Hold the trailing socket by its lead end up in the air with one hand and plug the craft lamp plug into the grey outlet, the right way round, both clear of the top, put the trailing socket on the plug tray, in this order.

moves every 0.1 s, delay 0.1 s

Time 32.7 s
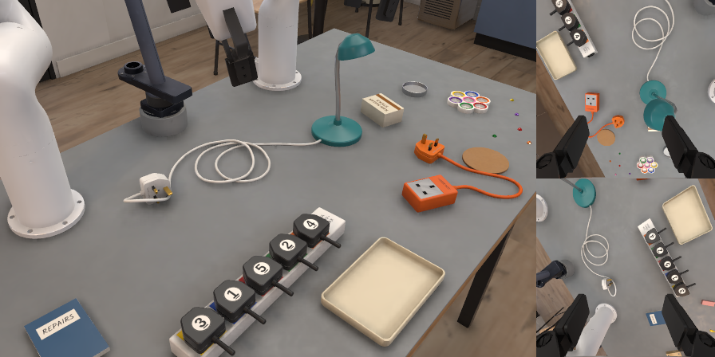C538 R488564396514595527534522408089e377510407 L540572459480596481459509591089e501508565

hold
Re497502491
Re494506476
Re492509464
R500500500e493513458
Re495516455
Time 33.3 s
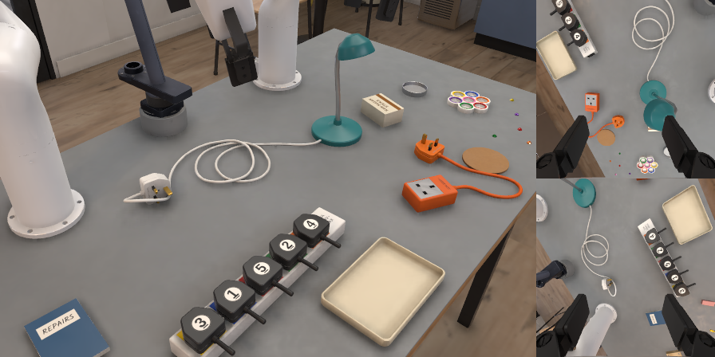C538 R488564396514595527534522408089e375512399 L540572459480596481459509591089e501508565

Re497519453
Re500523452
Re504527451
Re508531450
Re513534451
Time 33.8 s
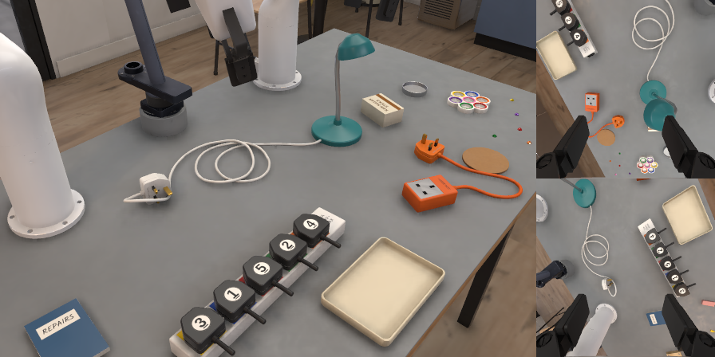C538 R488564396514595528533522408089e375523375 L540572459480596481459509591089e501508565

Re518538453
Re523541456
R496500504499502500473e517536468 L503501497500500501474
R487499513498506498500e498521487 L508505490500500502500
R478499524496510496500e479510502 L514509484499501503500
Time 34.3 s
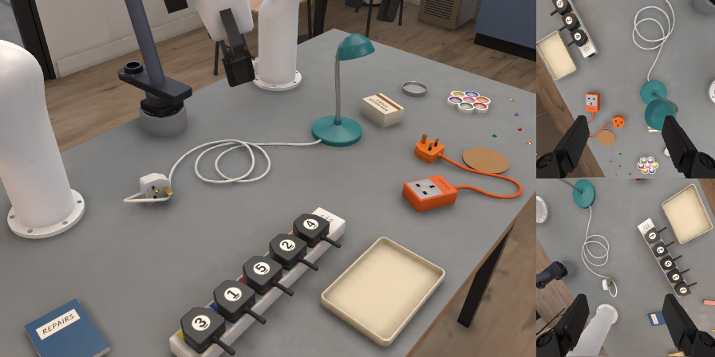C538 R487564397515595527531521408089e383542352 L541573459479596481459509591087e501508564

R471500530495514495500e468505510 L517510480499501505500
R466503534495517495500e465507513 L520512478498501505500
R466505534496518494500e466508514 L520514475498501506500
R467508533495518494500e469509514 L523516474498500506500
R469512530495518494500e473509514 L524517474498501507500
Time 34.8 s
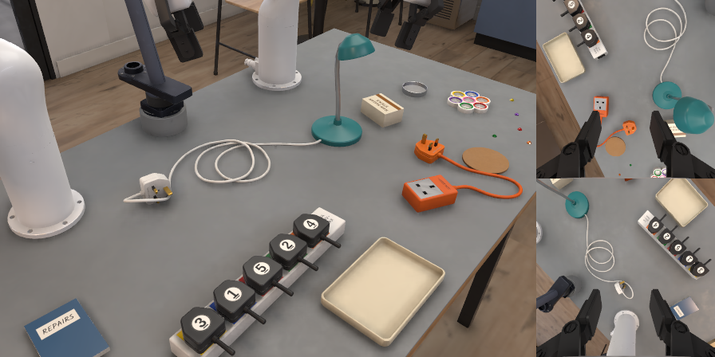C538 R471565413530595513506511401062e369547356 L550579447470593480460507592063e507505549

R471516528495518495500e476508513 L524518475498501507500
R473519525496518495500e479508513 L524521476498501507500
R475523523496518495500e483507512 L523523477498501508500
R477526521496518494500e486505511 L523524479497501509500
R479530519495518495500e493501506 L523525480497501509500
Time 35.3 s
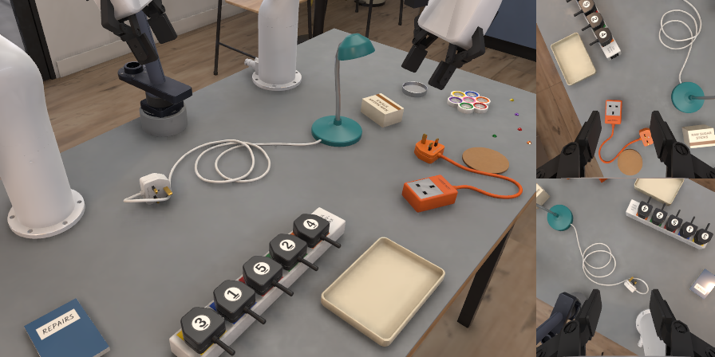C538 R457575426541591492474503404062e357551363 L563589435458588478462504592063e515509525

R481532516495517495500e499496504 L522527482497501509500
R483537514495517495500e500490506 L521530485497501510500
R485540511496518494500e500484510 L519533489497501510500
R486544509496518495500 L517534493497501510500
R488546507496518495500 L514535497497501510500
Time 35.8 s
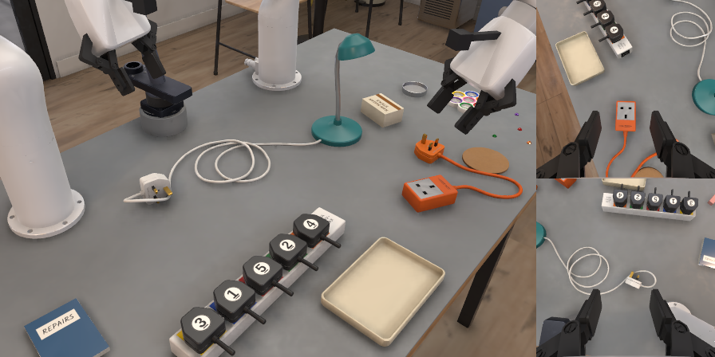C538 R448593433544584470444500417062e354547367 L573604427443579476463502593063e528520506

R490550505495518495500 L512534500497501510500
R493551503496517495500 L509532503498501510500
R495549501497515496500e521451550 L506528504498501509500
R496543500498512497500 L505525506498501507500
R496531501499508498500 L503519505498501505500
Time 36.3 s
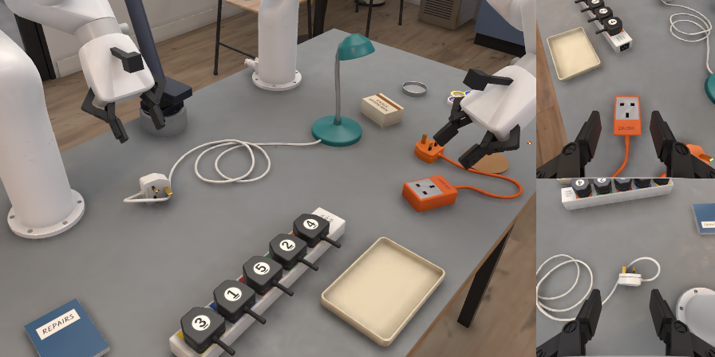C538 R444618434540576449421500439062e360525387 L578621428430567474465500594063e542534499

R498516502500504499500 L502509503
hold
hold
hold
L499501500
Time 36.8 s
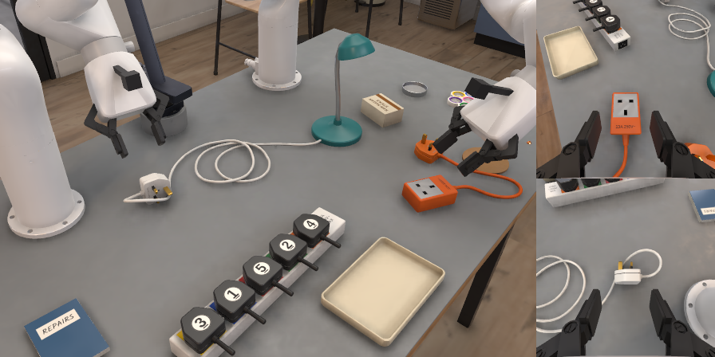C538 R443624434538575446418501443062e365517399 L579624429428564474466500594063e545538499

hold
hold
Re509496496
Re515493494
R500505498e519490498 L498505500
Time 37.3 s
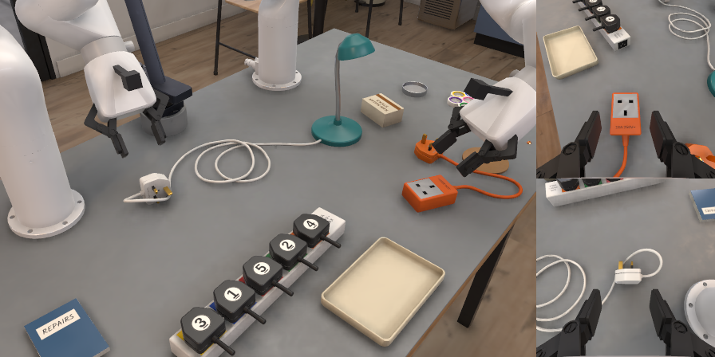C538 R443624434538576447418501443062e366517398 L579624429428564474466500594063e545538498

R501514496e518489508 L495514498
R503521492500501499500e518488517 L492521497
R504522492e520488519 L492523497
R504520492e522489518 L496521498500499500500
R504518493e523490517 L498522499
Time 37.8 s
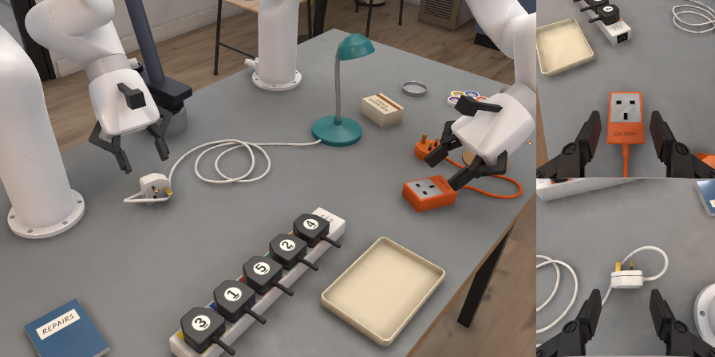C538 R445632432538575446417501444062e376511403 L577632428428564474466500594063e545540497

R505516493e521492517 L498521500
R505514493e518494516 L500516500
R503510495 L501512500
hold
R500502500
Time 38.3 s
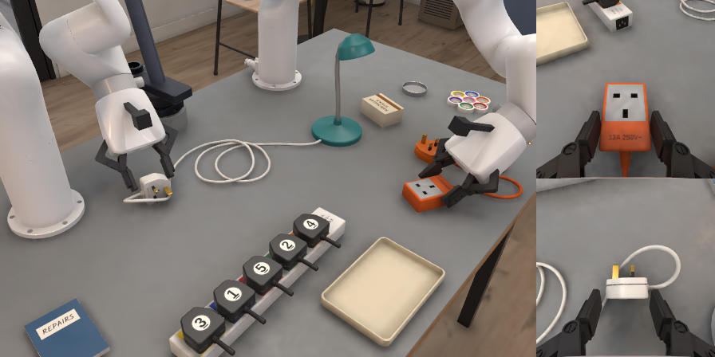C538 R447639429538575446417501444062e387507412 L576641428428564474466500594063e547544495

L500499500
R500500500
R500499500500500499460 L500500500500500500460
R500500500500500500460 L500500500500500500460
R500500500500500500460 L500500500500500500460
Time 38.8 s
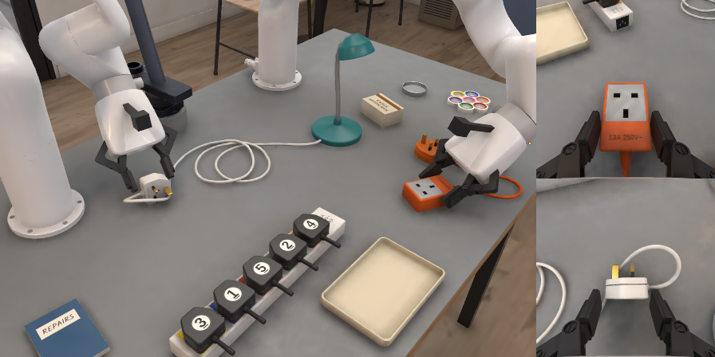C538 R447639428539575446417502444062e387507412 L576641428428564474466500594063e547544495

hold
R500500500500500500460 L500500500500500500460
R500500500500500500460 L500500500500500500490
R500500500500500500490 L500500500500500500490
R500500500500500500490 L500500500500500500490
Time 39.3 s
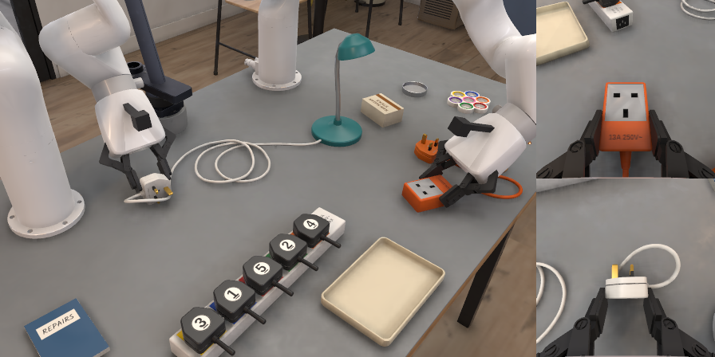C538 R447639429538575446417502444047e387507412 L576641428428564474466500594055e547544495

R500500500500500500490
hold
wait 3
R501490500 L500490500
R501479500 L500479500
R503468501501500500500 L499466499499500498500
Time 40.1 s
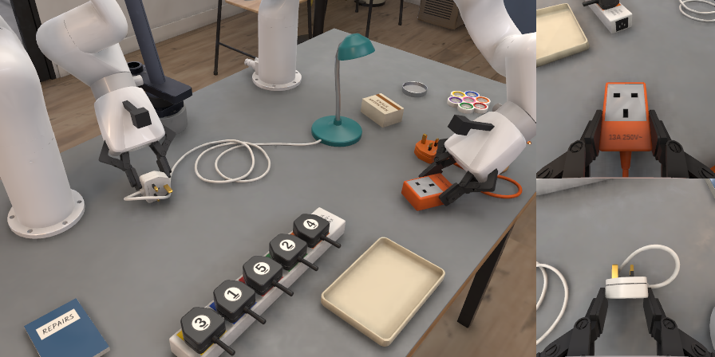C538 R447636429539575447418503443047e385508410 L576639428428564474466500594055e546544495

R505462501502500500500 L496461499498500496500
R513458503506499500500 L489461497495500491500e472464513
R522459503508498500500 L485464496492500486500
R530460503511498500500 L481470495490501485500
R535462502513497499500e479520491 L483471496490500484500
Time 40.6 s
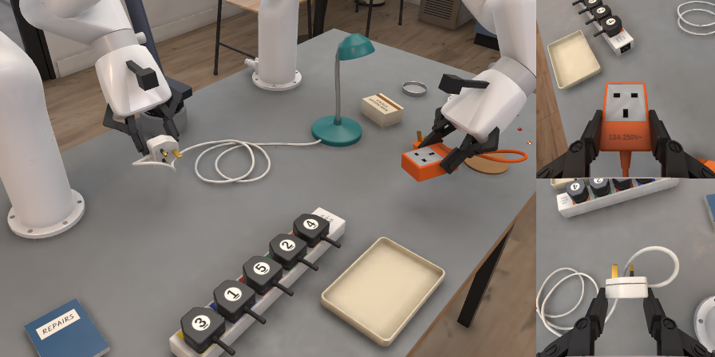C538 R454617430540580456419508442047e365521387 L571621427438571468466513593055e536528501

R538464501514497498500e486513498 L482473496491500484500
R539467499514496498500 L481473495491500484500
R542469497515496498500 L482475496491500484500
R544470494515496498500 L482476495490500484500
R545473491515496498500 L481477495490500484500
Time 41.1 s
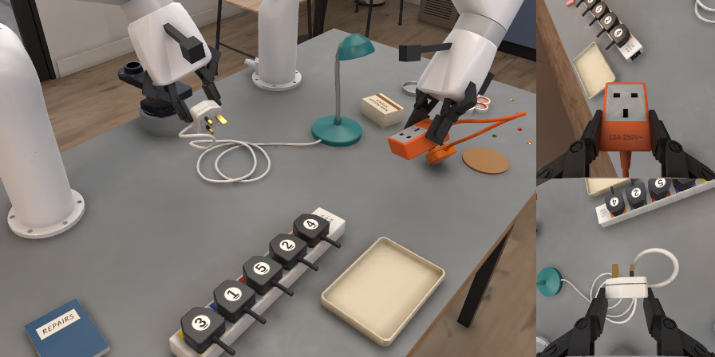C538 R474600430542589480423523441047e359526386 L562607424459579455474537589055e520512516

R545477489515496498500e521485500 L482479495490500484500
R547480486515497498500e527484497 L482479495490500484500
R547482484515497499500 L482481495491500484500
R547485483515497499500 L483482495491500485500
R546488481514497498500 L485486495492500486500
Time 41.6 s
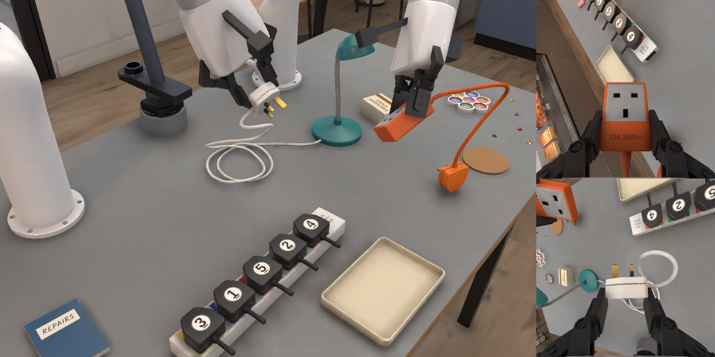C538 R497590424543590506427539444047e371518387 L553597422481578441487558581055e510506534

R543492481513497498500e534492488 L488489496493500489500
R537494482511498498500e531496487 L491492497495500492500
R529496485508498499500 L495495499
R522497488506499499500
R513498493 L500500500500500499500
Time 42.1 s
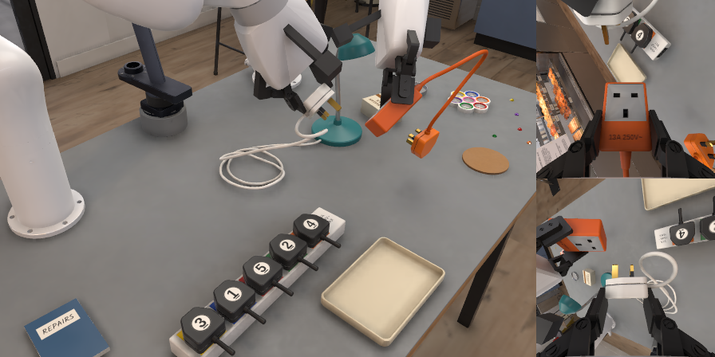C538 R516586416543587525430550449047e387514382 L548592421492575434496566575055e507505541

hold
R501499500500500499500
R500500500
hold
hold
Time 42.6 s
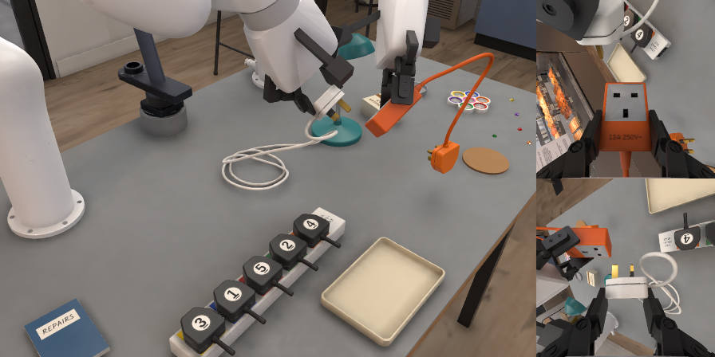C538 R518586414544586527430552450047e390514381 L548593421493575434497566575055e507505541

hold
hold
hold
hold
hold
